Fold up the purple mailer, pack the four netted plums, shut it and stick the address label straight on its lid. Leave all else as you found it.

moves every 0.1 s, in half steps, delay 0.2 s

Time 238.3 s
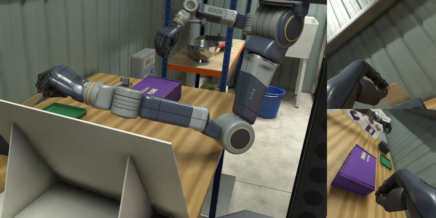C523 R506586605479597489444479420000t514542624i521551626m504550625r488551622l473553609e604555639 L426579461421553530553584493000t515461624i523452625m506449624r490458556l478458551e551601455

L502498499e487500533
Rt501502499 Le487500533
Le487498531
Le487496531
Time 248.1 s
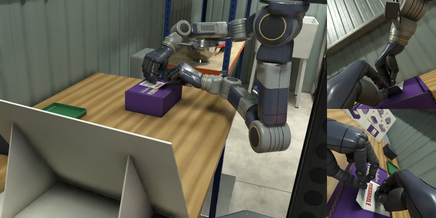C523 R495603568478597488444477420000t515551620i525548625m504550625r488551622l473553609e587561632 L510599561424552538555583495002t514466624i522453625m506446625r490457556l478458551e578605463

Rt499492502m501500500 L522482491t501504499i501489499m500495500r500502506l501502505
Ri500504501m500501501 L525484492t501502499m500497500r500501503l500501503
R499516503504500499500t499494501 L525484492t502500499r500500502l500500502
Ri501504501 L525484492500500500500t502497499r500500502l500500502
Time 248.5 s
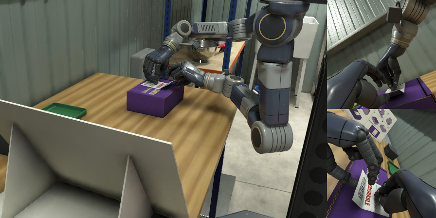C523 R497603567479597488444478420000t513547620i523548625m503549624r488551622l473553609e587561632 L512597560424552538555583495021t514475625i523439626m506439625r490460560l479461554e580605462

Rt499494501 L512492493t500496500
Ri502504501 Lt500495500r500500502
Rt498494501 Lr500500502l500500502
Ri502505501 Lr500500502
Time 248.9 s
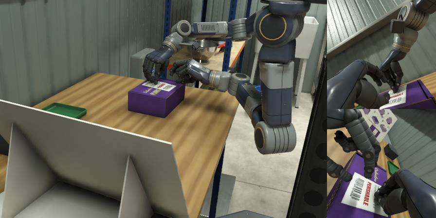C523 R496603567479597488444478420000t513546619i523548625m503549624r488551622l473553609e587561632 L516595558424552538555584495022t515473624i524436625m506437625r490460563l478461557e581604461

Rt498494501 Lr500500502
Ri502506502
L498500501
hold
Rt498496501
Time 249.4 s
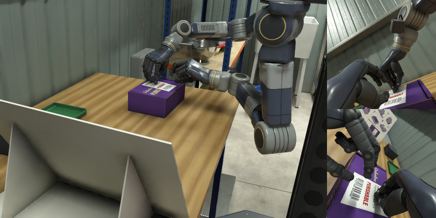C523 R496603567479597488444478420000t513545618i523548625m503548624r488551622l473553609e587561632 L516595558424552538555584495019t516470624i524436625m506437625r490460566l478461559e581604461

Rt499504499i500500499m500499500
Rt501519491i498491496m500495497
Rt503530482i497484491m501492495
Rt502522487i496488494m501494497 L507498497t499500500m500499500
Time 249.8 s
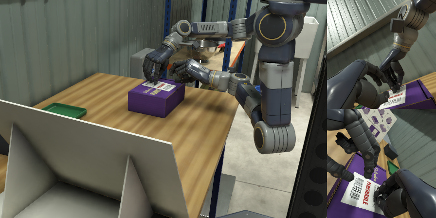C523 R496603568479597488444478420000t512541619i524549625m503549625r488551622l473553609e587561632 L516595559424552538555584495019t516470624i524436625m506437625r490460566l478461559e581604461

Rt500512494i500495498m502495499 L519496493500502500500
Rt502503498i505501501m502495499 L523492487500504500500t500502500i500498500m500498500
Rt501496501i505505502m502497500 L519486477
Rt499492502i502507502m501498500 L506478465499504498500t500503500i500497500m500497500
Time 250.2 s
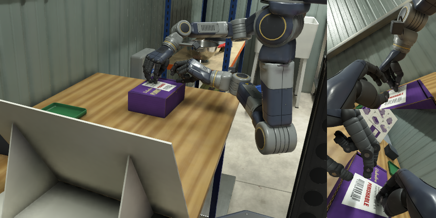C523 R497603567479597488444478420000t509547617i518544623m501552625r488551622l473553609e587561632 L517594558424552538555584495019t515470624i524436625m506436625r490460566l478461559e582604460

L486470454497506497500
L470472447491512495500t500504500i500496500m500496500e571472467
L456480444485520491500
Rt502512496i501499500m501494498 L453486448483524490500t500505500i500495500m500495500
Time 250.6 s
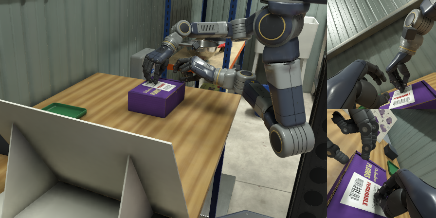C523 R496603567479597488444478420000t510542618i522545624m503552625r488551622l473553609e587561632 L519590551426554540556583492025t515473624i524433625m506433625r490460566l478461559e592601454

Rt505526488i499491496m501490496 L462486459487520494500
Rt506532483i499487493m502488494 L469488467490516496500e486500482
Rt503521489i497493497m502491496 L473490470491516493500t500504500i500496500m500497500e460506471
Rt500508496i499498499m502493497 L470490469491516493500i500497500m500497500e454508471
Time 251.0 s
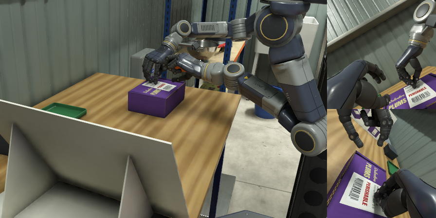C523 R496603567479597488444478420000t511546618i524544624m503551625r488551622l473553609e587561632 L510586540436563544558577475035t515478624i524428625m506428625r490460566l478461559e603596450

Rt499498501i502502500m501495498 L468492468489514494500
Rt497490505i500507502m501497500 L468492468489514494500
Rt497487506i500508502m501499500 L468490468488516492500t500503501i500497500m500497500
Ri501507501 L465490467486518493500
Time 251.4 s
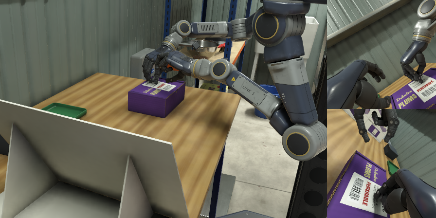C523 R496603567479597488444478420000t513553615i524543623m503551625r488551622l473553609e587561632 L504585534444568547558573464041t515481624i524425625m506425625r490460566l478461559e594598444

Ri502505501 L464490465486518493500t500501500i500499500m500499500e469520536
Rt496490504i502505501 L464488463488516492500t500503500i500497500m500497500e476528579
Ri502506501 L464488463488516492500e468532623
L465490462488518492500t500501500i500499500m500499500
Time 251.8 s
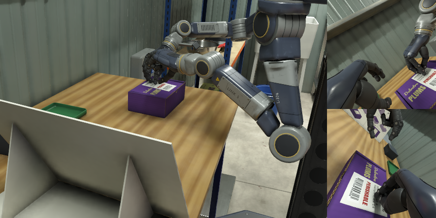C523 R496603567479597489444478420000t513550618i523546624m503551625r488551622l473553609e587561632 L496583526455576546556564448047t515484625i524422625m506422625r490460566l478461559e585601447

Rt496490503i503506502 L465490462486520493500t500504500i500496500m500497500e419504679
Rm501498500 L464490463486522493500i500497500m500497500e388482655
Ri503506502 L464488465486520493500e383468605
L480490476490512496500
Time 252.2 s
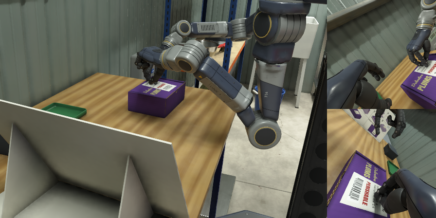C523 R496603567479597488444478420000t513550618i523547624m503551625r488551622l473553609e587561632 L489581518466583545552556436052t514486624i524420625m506420625r490460566l478461559e574605479

hold
hold
hold
hold
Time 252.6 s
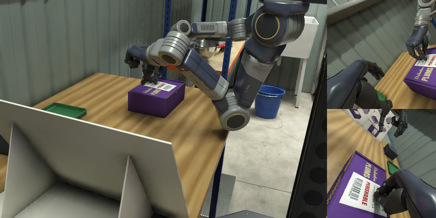C523 R496603567479597488444478420000t514549618i524547625m504551625r488551622l473553609e587561632 L484579512472586542547550427057t514489625i524418625m506417625r490460566l478461559e557600492

R504514500
R508498499
R514482497
R529478491
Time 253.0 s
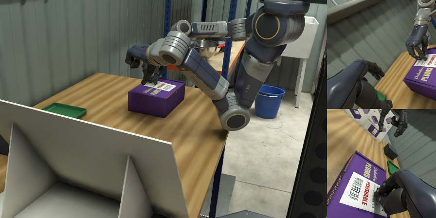C523 R496603567479597489444479420000t514548618i525548625m504551626r488551622l473553609e587561632 L484579513472587542547550427057t514489625i524418625m506417625r490460566l478461559e558600492

R547486483500502500500i499500500e529492512
R556494479t498498500i498499500e533494513
R555498480t498499500i498498499e535498512
R543506485500502500500i498498499
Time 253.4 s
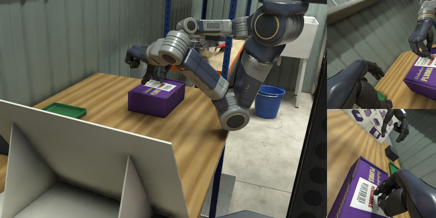C523 R503600565480597489443479420000t511541621i526552626m504550626r488551622l473553609e591559634 L484579513472587542547550427057t514489625i524418625m506417625r490460566l478461559e558600492

R532512489
R522520491i498499500
R510522494t498491502i499501501m500500499
R505516496t498492502
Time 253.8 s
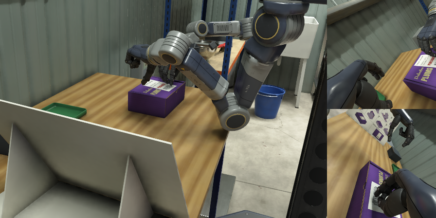C523 R512602563480597489443479421000t511541620i523550625m504550626r488551622l473553609e597559636 L484579513472587542547550427057t514489625i524418625m506417625r490460566l478461559e558600492

Ri499501500
Rt500494502
Rt501495502
R501502502t502495503
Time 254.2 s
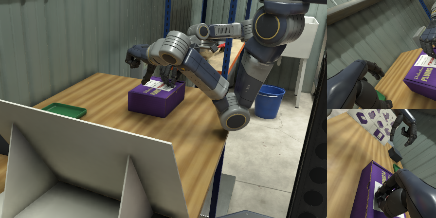C523 R513604562479597489443479421000t510539620i521548625m504551625r488551622l473553609e599561635 L484579513472587542547550427057t514489625i524418625m506417625r490460566l478461559e558600492

R501480502t503497501i500500499m500499499
R503456501t504505499i500498499m500497499
R507446512503500501500t503506498i500500499m500499499r500501500l499501500e502466514
R513452523503502503500t502501501i501509502m500506501r500506500l499505500
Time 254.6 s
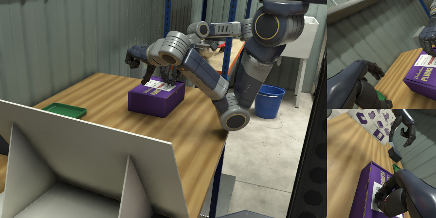C523 R513601562480597489443479421000t511536622i521545624m504550624r488551622l473553609e598560636 L484579513473587542547550427057t514489625i524418625m506417625r490460566l478461559e558601492

R517468532505504502500t502497502i501513502m500509501r500508500l500505500
R518480538505502502500t502496502i501513502m500509501r500507500l500506500
R518488540506502504500t502494502i500510500m500507501r500506500l500507500
R519488537506504504500t501496501i500507500
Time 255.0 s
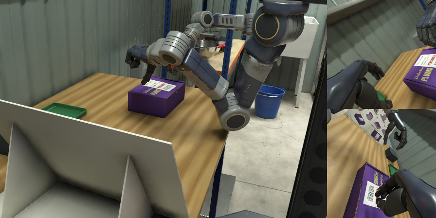C523 R515592568478597493442481421003t513536623i521552626m504556625r488557622l472558609e601555638 L484579513472587542547550427057t514489625i524418625m506417625r490460566l478461559e558601492

R518488538506504504500t501495501i499507500m500505500r500505500l500506500e534488504
R518488538505502502500t501497500i500504500r500503500e535486506
R519488537505502502500t500495500i500506500m500505500r500505500l500505500
R519488537507504501500t500497500i500503500m500503500r500503500l500503500
